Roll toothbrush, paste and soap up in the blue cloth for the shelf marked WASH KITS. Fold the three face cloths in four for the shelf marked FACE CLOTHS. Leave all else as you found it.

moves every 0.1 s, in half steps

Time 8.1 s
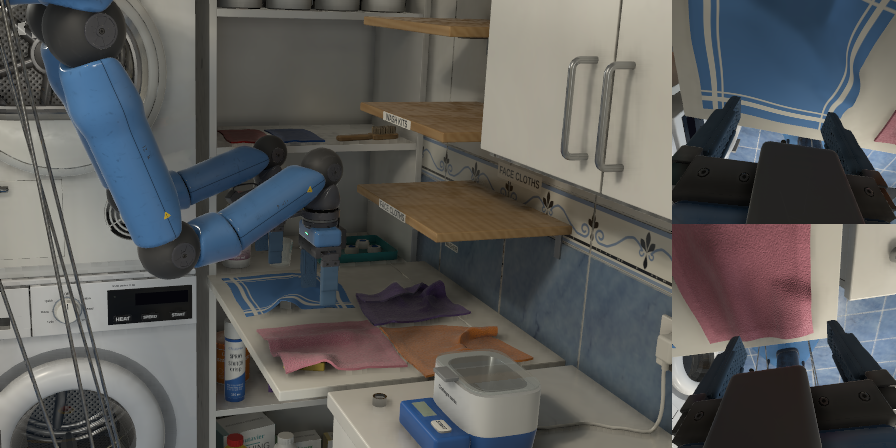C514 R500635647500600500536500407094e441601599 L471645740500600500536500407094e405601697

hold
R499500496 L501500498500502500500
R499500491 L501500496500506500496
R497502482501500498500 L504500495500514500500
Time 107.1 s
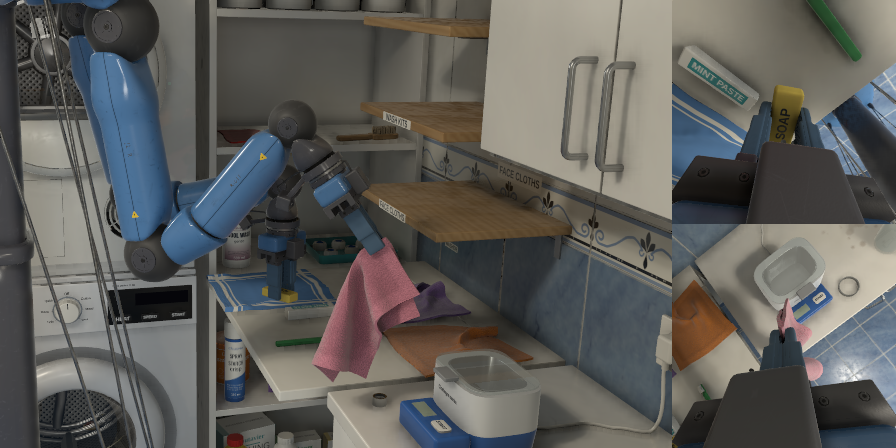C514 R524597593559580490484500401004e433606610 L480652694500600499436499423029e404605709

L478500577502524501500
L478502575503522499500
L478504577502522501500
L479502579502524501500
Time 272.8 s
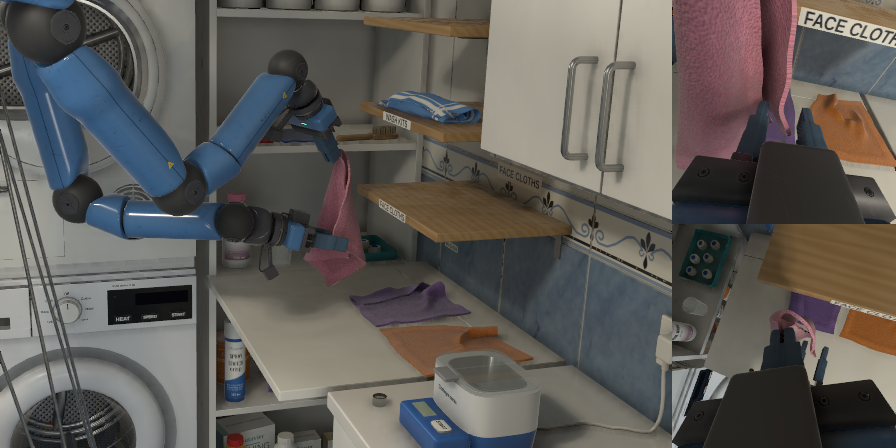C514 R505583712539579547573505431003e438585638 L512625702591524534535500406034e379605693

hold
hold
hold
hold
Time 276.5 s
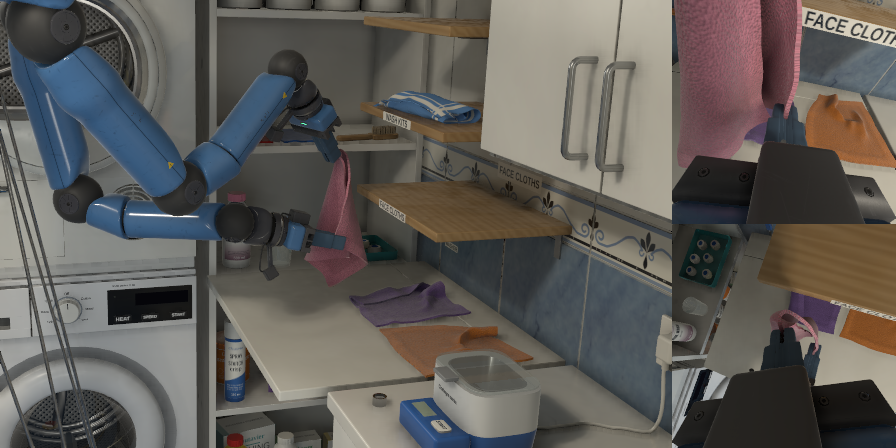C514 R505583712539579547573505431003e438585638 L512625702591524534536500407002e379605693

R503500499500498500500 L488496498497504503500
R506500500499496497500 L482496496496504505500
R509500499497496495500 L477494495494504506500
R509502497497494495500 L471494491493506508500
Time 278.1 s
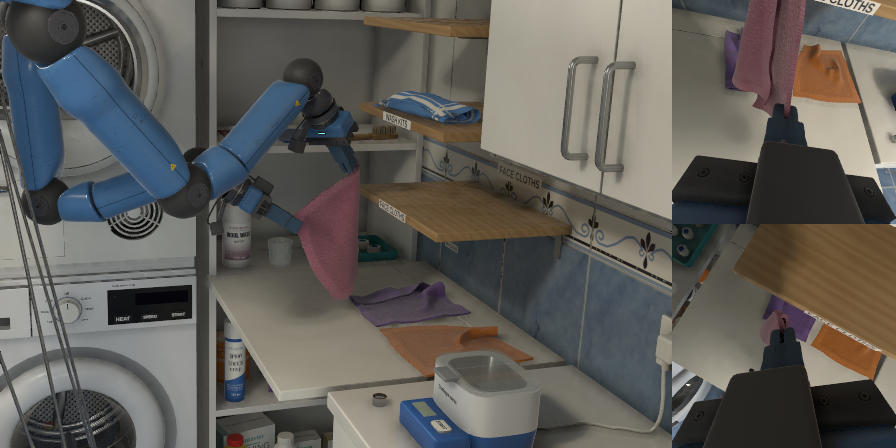C514 R514587705541580544583487445003e441585635 L488616696583554510517492402002e363607696

R514512475492494493500 L476480490499514516500
R513512473490492493500 L478480489501514517500
R513512471488492492500 L480480490503514518500
R513512471488492492500 L484480491505516516500
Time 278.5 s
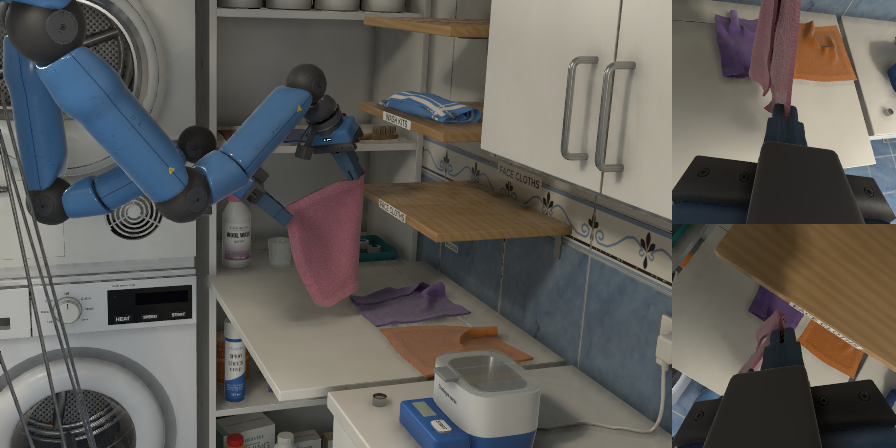C514 R517590699543581540585479451003e441587632 L483612694576565503508495400002e366607696

R512512468489490494500 L487482489507516517500
R511512464489490494500 L487484489509518518500
R512512462488490492500 L489484488512518516500
R511514459488490492500 L493484487513518512500
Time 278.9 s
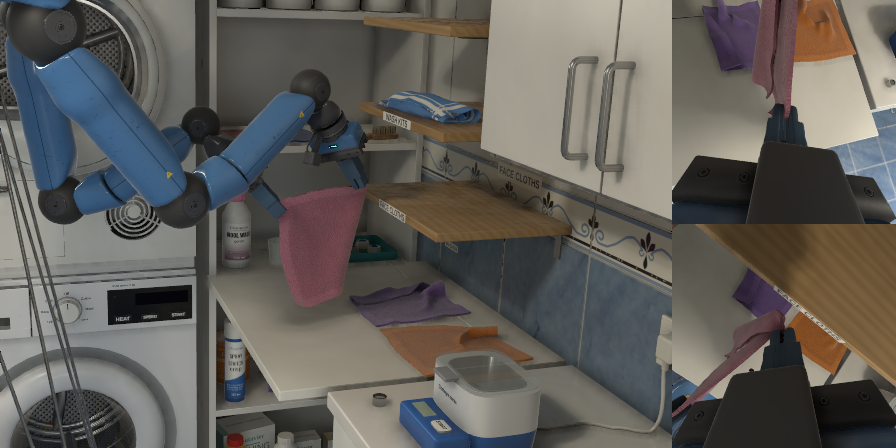C514 R520593691544582536587470460003e441589629 L481608692568574498495502400002e372606696

R511512457487490494500 L495486488515520513500
R510512455487490494500 L497488489517522512500
R508510456487488494500 L499490489519522512500
R506510454487488494500 L504490489520522510500
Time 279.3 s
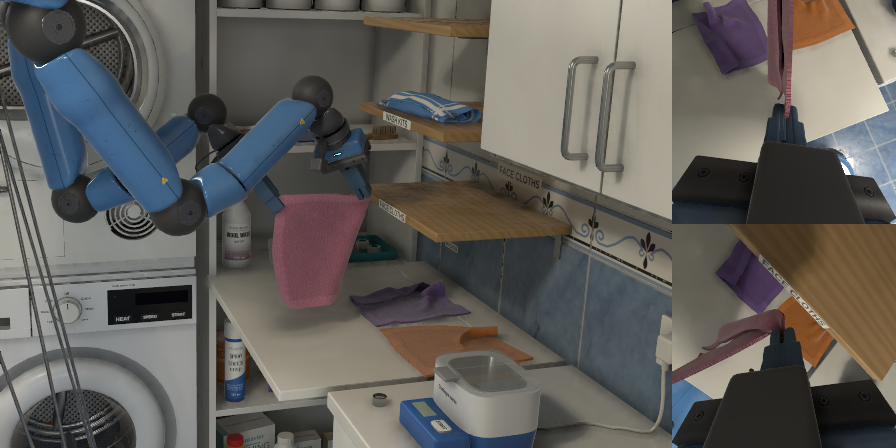C514 R521596683545583532588464469003e440591625 L480606690562579498481512403002e379605695

R505510451487488494500 L506490489520522509500
R505512451487488494500 L507492490521524507500
R502508453487488494500 L510492488521524507500
R500508452487488494500 L510494488521524507500
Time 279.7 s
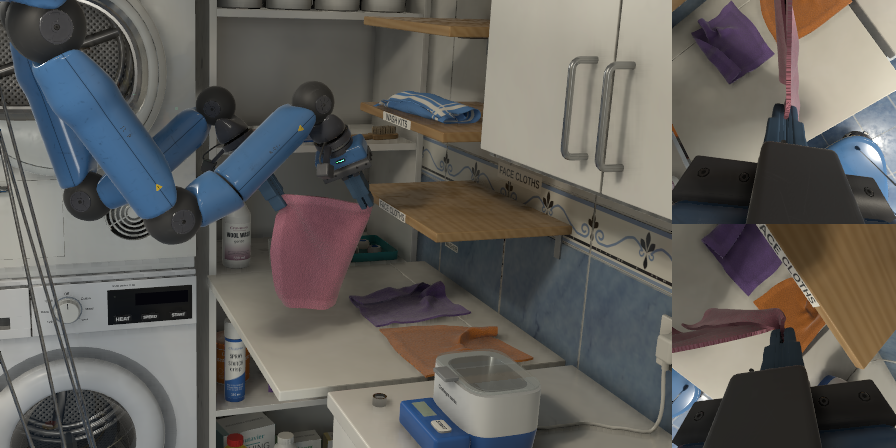C514 R522598671546584528589457483003e439593620 L482604687556583501461527412002e385603693

R498508453487488494500 L511494491521524507500
R495508455487488496500 L513496492521522507500
R493506456489488496500 L515496492522522505500
R491506455489488496500 L517496493522522505500
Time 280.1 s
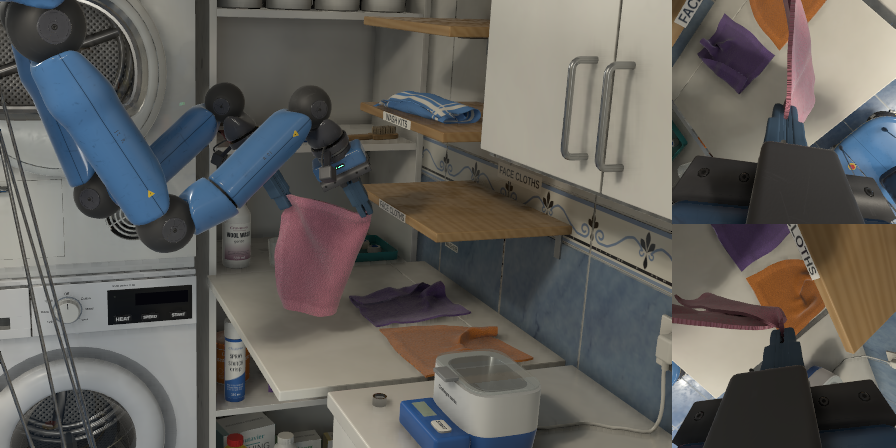C514 R521599661547585525588453496003e436596616 L485603685553585505446538425002e391601691

R489506457489488496500 L516496495519522506500
R487504460489488496500 L516496495517522505500
R485506460489488496500 L516496495517522505500
R483504461489490496500 L516498497519520506500
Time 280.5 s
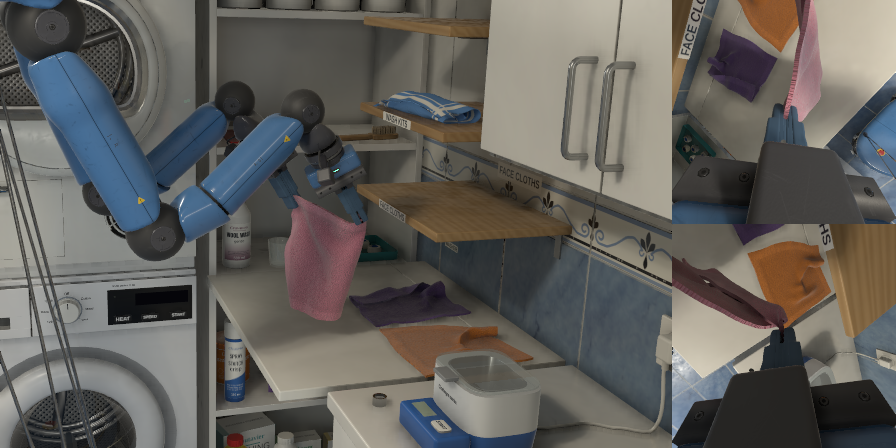C514 R519601653547586522587451507003e433598612 L488602684550586508434544439002e396599690

R483504461489490496500 L518498497517520505500
R482502463489488496500 L518498497517520505500
R480504464488488498500 L520496498518520504500
R482502465488490498500 L518498497516520503500
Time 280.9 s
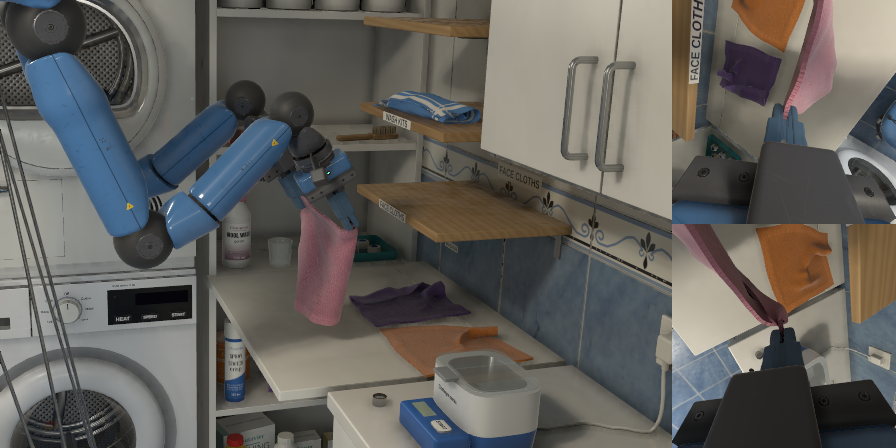C514 R514601643547586518584450520003e429600608 L492602683548587513423549459002e400597688

R484502470490492497500 L515498498515518505500
R488502477492494498500 L511498499511514504500
R490500484494496498500 L507500498508510502500
L504498499
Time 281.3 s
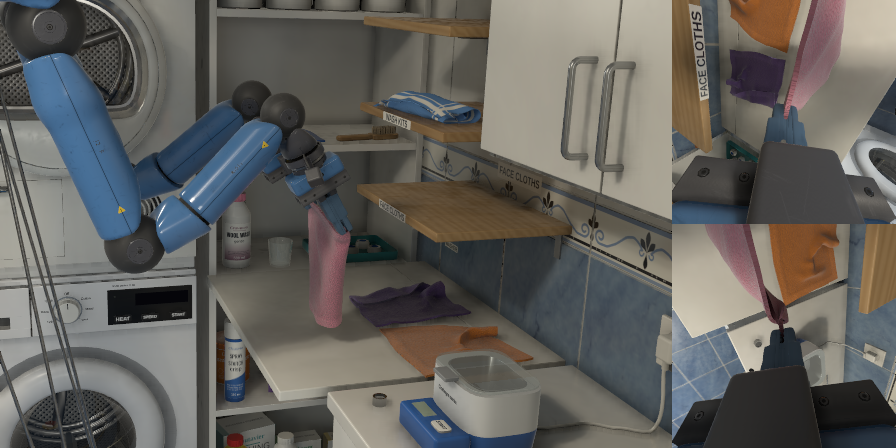C514 R511602638547587516582450527003e426602606 L495602683548587515418550472002e402596687

hold
L499500502
R500500500
hold
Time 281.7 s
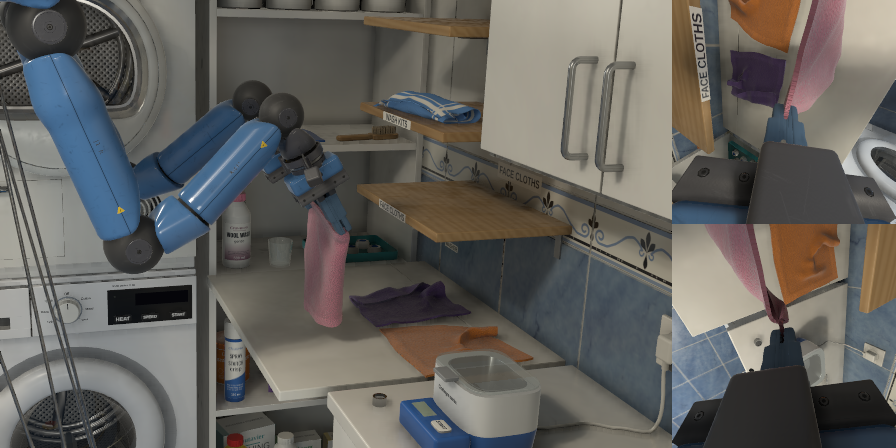C514 R511602638547587515582450527003e426602606 L495602683548587515418550472002e402596687

hold
hold
hold
hold
